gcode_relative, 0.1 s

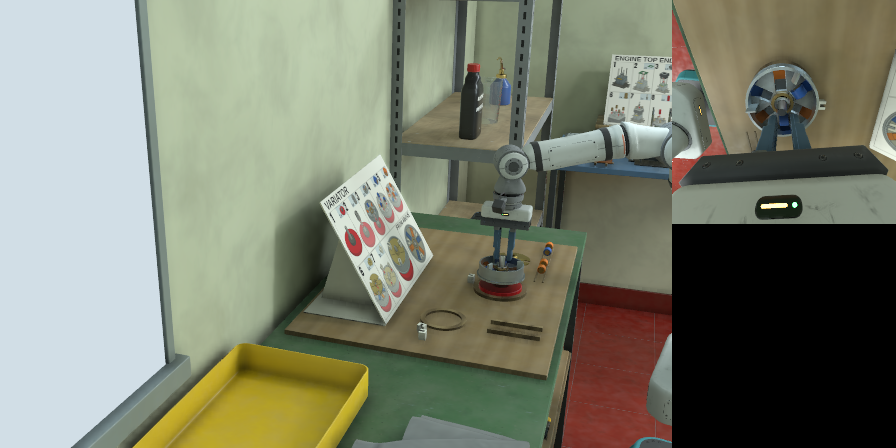R 519 255 98, 1 1 -100, 98 18 1, 18. Base. Camera -25 1949 799, 48 -81 -34, -86 -51 0

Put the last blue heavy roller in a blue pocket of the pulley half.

G91 G1 X-1.2 Y-6.7 Z9.8 A0.1 B-0.1 C-1.5 S18.2
